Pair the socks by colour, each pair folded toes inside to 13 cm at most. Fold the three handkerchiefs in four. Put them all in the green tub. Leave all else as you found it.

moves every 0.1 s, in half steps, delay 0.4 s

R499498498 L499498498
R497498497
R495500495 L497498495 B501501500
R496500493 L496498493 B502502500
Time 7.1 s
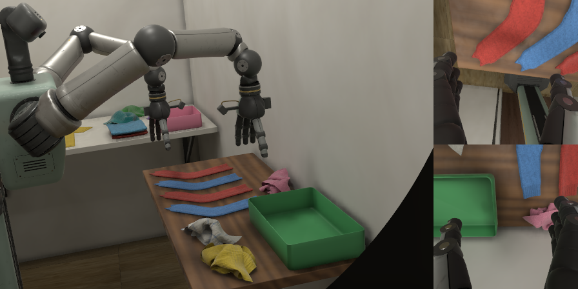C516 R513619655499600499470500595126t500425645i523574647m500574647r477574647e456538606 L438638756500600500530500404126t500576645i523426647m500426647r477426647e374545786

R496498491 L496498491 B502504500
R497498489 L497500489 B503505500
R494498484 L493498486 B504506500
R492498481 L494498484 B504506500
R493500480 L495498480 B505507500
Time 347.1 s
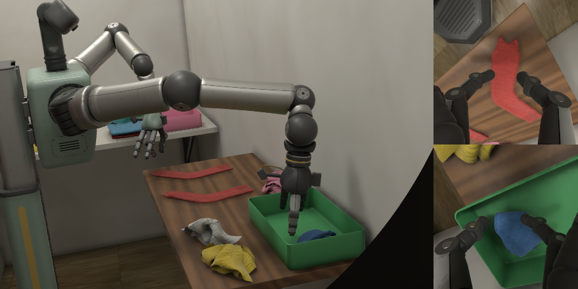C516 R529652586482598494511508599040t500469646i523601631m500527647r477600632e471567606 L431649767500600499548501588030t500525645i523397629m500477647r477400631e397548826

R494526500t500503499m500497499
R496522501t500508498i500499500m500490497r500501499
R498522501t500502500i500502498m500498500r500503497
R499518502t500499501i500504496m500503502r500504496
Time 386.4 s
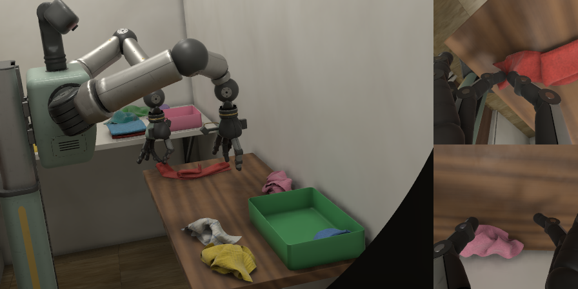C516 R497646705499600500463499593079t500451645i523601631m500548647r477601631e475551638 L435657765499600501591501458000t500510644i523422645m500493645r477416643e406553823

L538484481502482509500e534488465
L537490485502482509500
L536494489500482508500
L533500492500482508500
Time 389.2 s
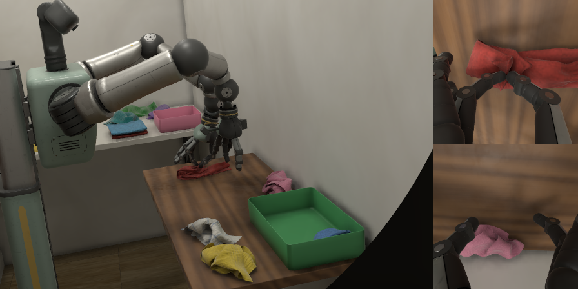C516 R497646705499600501463499593079t500451645i523601631m500548647r477601631e475551638 L468662758466594496593535514000t500510644i523422645m500493645r477416643e433558793

hold
L498496501t500493497i500498499m500510496r500497498
L499496502t500497499i500489494m500504498r500490493
Lt500502501i500483490m500497501r500483488
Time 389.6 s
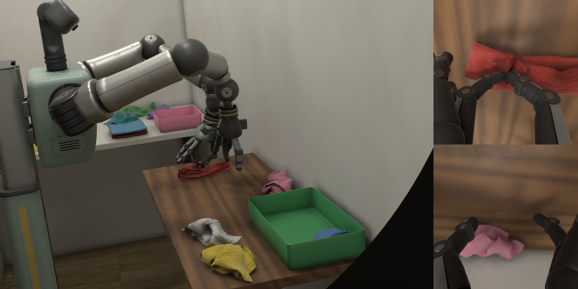C516 R497646705499600501463499593079t500451645i523601631m500548647r477601631e475551638 L469662760465594496592535520000t500510644i523422645m500493645r477416643e434559793

L502498501t500503501i500483489m500495502r500485489
L506498502t500506501i500486490m500493502
L508498502t500503501i500491493m500497501
L510498501t500504500m500496500
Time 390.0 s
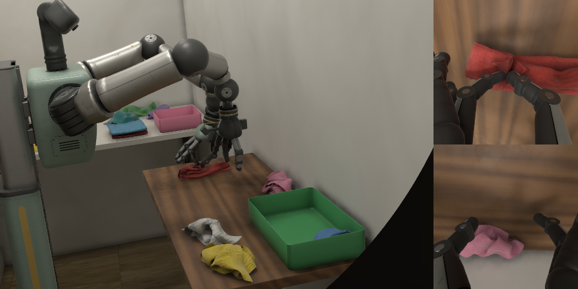C516 R497646705499600501463499593079t500451645i523601631m500548647r477601631e475551638 L469662760465594496592535520000t500511644i523412640m500492645r477411640e434559793

L514498502t500501500m500499500
L519498505t500503500i500499499m500497500
L519500505501500498500
L510500501
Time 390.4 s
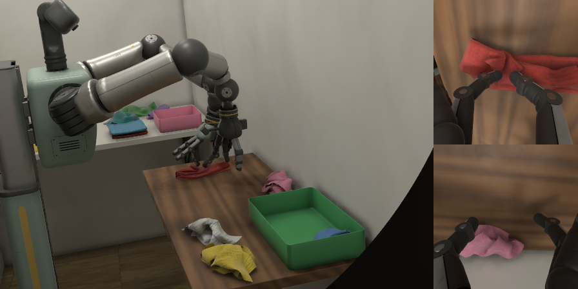C516 R497646705499600501463499593079t500451645i523601631m500548647r477601631e475551638 L471662760465594496592535520010t500515645i523398630m500487647r477404635e435559791

L502498501
hold
L498498499
hold
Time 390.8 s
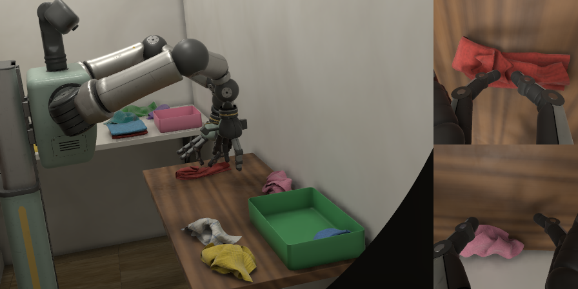C516 R497646705499600501463499593079t500451645i523601631m500548647r477601631e475551638 L475662761466594496592534520015t500517645i523399630m500484647r477404635e436560788

hold
L498498499t500499500m500501500
L502490501t500501500m500499500
L504482501
L506478502501500498500t500502500m500498500
L504476501499502496500t500501500m500499500
L502474501499502496500t500503500m500498500
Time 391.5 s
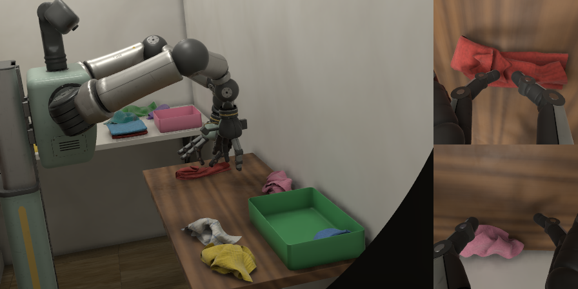C516 R497646705499600501463499593079t500451645i523601631m500548647r477601631e475551638 L475662761466594496592534520015t500517645i523399630m500484647r477404635e436559788

L496474501499502496500t500501500m500499500
L488476499500510492500t500504500m500496500
L476478496499518487500t500501500m500499500r500496497
L461480492498520483500t500503500m500497500
